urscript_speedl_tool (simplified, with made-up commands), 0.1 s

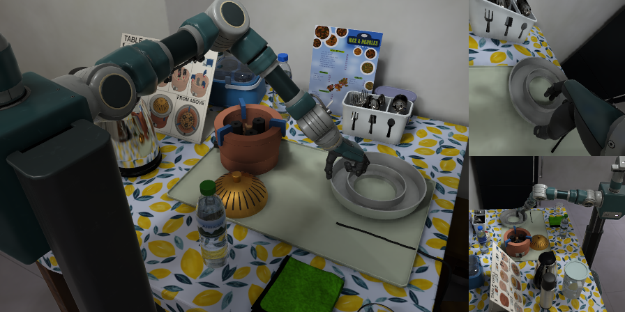R 273 753 898, 0 100 1, 98 0 20, 67, tips 15 6 125, 24 88 126, 6 87 126, -10 40 66, -21 39 60. Base. Camera 845, -3 60 80, 100 4 0

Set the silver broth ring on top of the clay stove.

speedl(in_tool([-0.005, -0.005, 0.035, 0.00, 0.00, 0.00]), a=5)
rq_move(78)
set_thumb([0.000, 0.000, 0.000])
set_index([0.000, 0.000, 0.000])
set_middle([0.000, 0.000, 0.000])
set_ring([0.000, 0.000, 0.000])
set_little([0.000, 0.000, 0.000])
set_base([0.000, 0.000, 0.00])
